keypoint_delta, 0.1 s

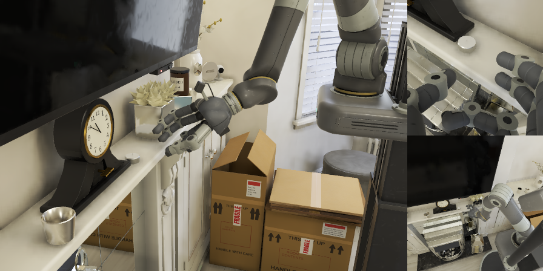R -80 379 955, -84 50 -23, -30 -7 95, 55, tips 0 -39 176, 30 37 179, 0 39 178, -30 -27 131. Camera 1504, 1 35 94, 100 -2 0

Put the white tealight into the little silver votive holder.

R479495503518500479504504465t500500500i500500500m500500500r500500496
